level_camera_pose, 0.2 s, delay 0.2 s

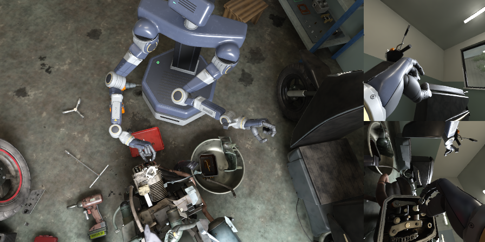R -31 1284 282, 39 44 -81, 89 -40 21, 17, tips 15 31 125, 24 63 125, 6 63 125, -10 40 66, -22 39 59. L 511 964 315, 57 -4 -82, -40 86 -32, 12, tips 18 -28 106, 17 -66 108, 6 -43 74, -10 -40 66, -22 -39 60. Base. Camera 1641, 10 92 37, 99 -11 0
R492821321539544419589460521017t500500500i500500500m500500500r500500500l500500500 L628741329557496418460586468012t500500500i500500500m500500500r500500500l500500500 B500500500

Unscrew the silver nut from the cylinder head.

R493821321539543419538412472017t500501500 L628741329557496418460586468013m500499499
